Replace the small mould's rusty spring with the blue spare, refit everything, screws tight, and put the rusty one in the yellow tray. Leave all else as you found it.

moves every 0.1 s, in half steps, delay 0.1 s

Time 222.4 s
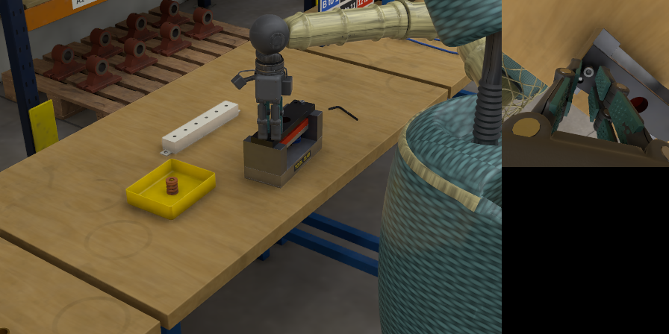C531 R504728675500600500502500600017e618681713

R500498491500560500500
R496498489502594499500e494482497
R494498490502600499500e492486498
R491500489500602500500e492486498
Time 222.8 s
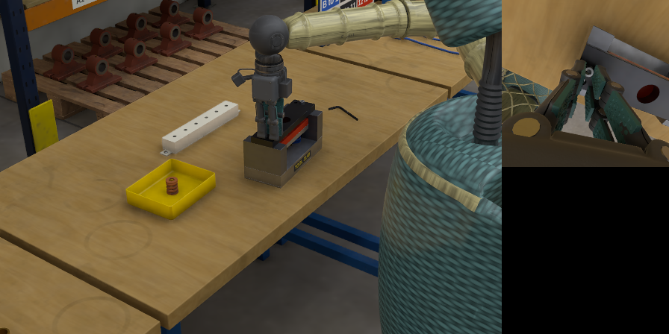C531 R503728673500600501556499583012e617678713

R491500491498602501500e491482496
R492498493498588501500e494486497
R493498495500560500500e492492498
R495498496500540500500
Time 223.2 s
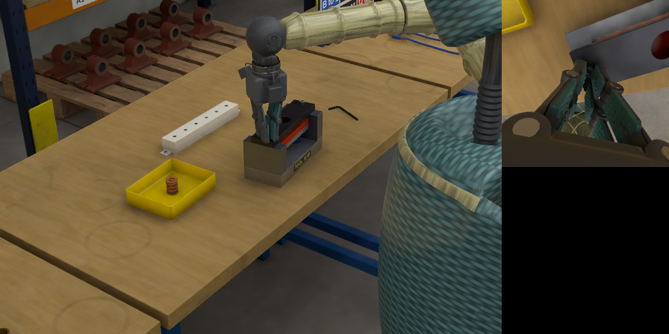C531 R502728672500600500594500534011e615675712

R496498497500536500500
R495498498500536500500
R500500500500496500500
hold
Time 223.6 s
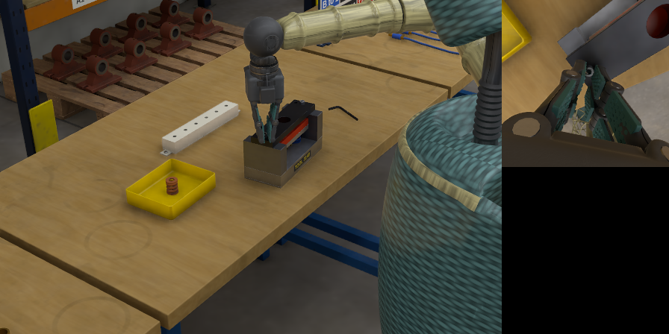C531 R501728672500600500598500520011e615674712

hold
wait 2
R499500498500502500519
hold
hold
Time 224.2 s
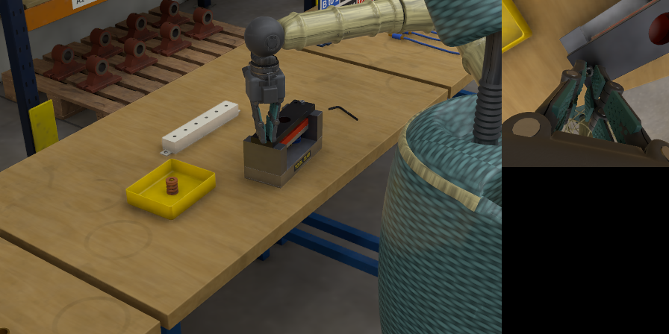C531 R501728672500600500597500522021e615674712

R500500500
hold
R500498500500500500506
R499486498
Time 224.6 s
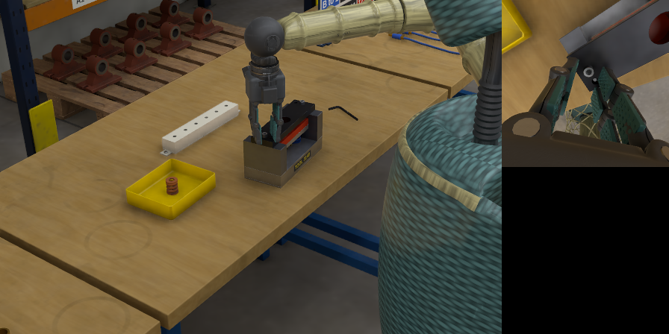C531 R501728672500600500597500522036e615674712

R499468498500500500515
R501446497e500480496
R503430494500500500530e499474494
R508424482e501468493
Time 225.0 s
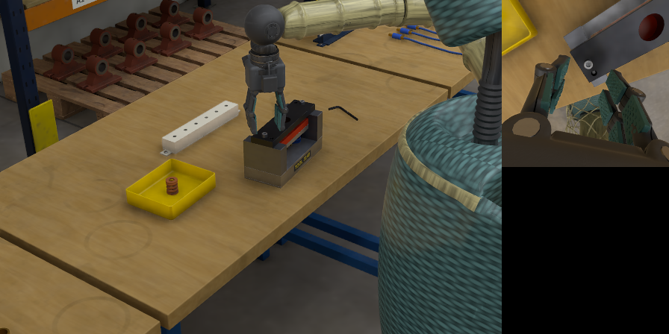C531 R502718671500600500597500522063e615669711

R514424464500500500539
R521436452
R523450448500500500523
R519468457
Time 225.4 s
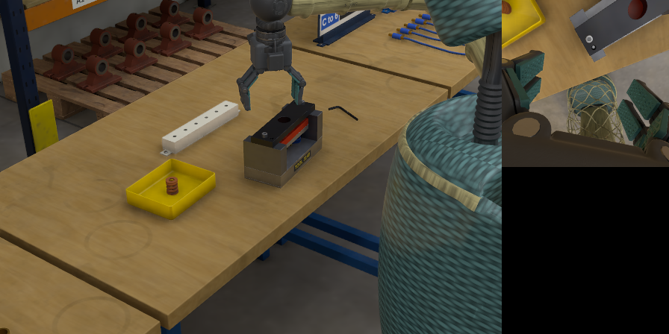C531 R506703662499600500597501522111e616661709

R511480471499500498500
R505492484
hold
R500500500
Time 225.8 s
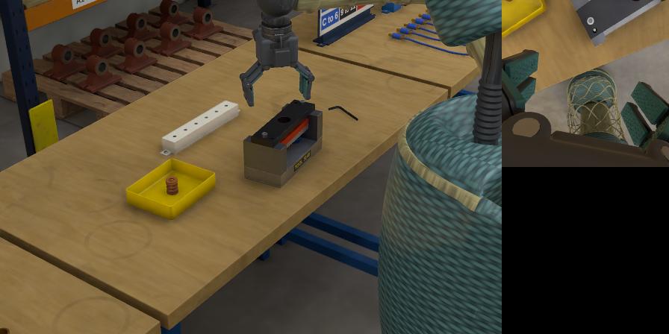C531 R508701658500600500598500522112e616659708

hold
hold
hold
hold
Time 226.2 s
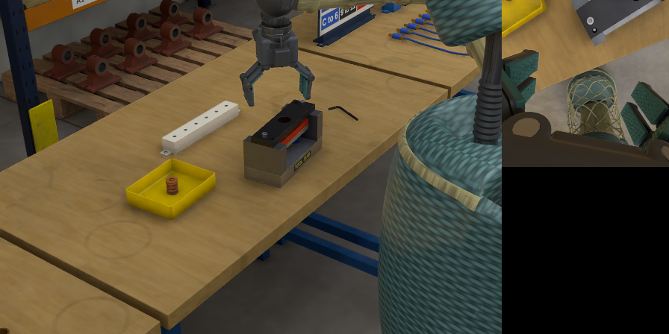C531 R508701658500600500598500522112e616659708

hold
hold
hold
hold
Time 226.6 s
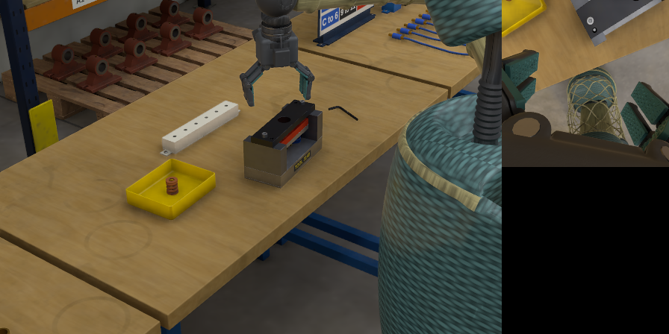C531 R508701658500600500598500522112e616659708

hold
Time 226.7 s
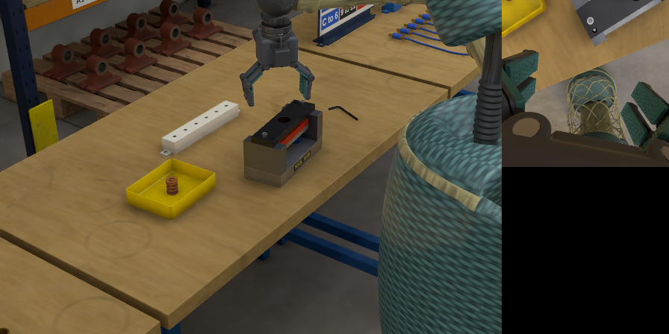C531 R508701658500600500598500522112e616659708

hold
hold
hold
hold
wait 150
done
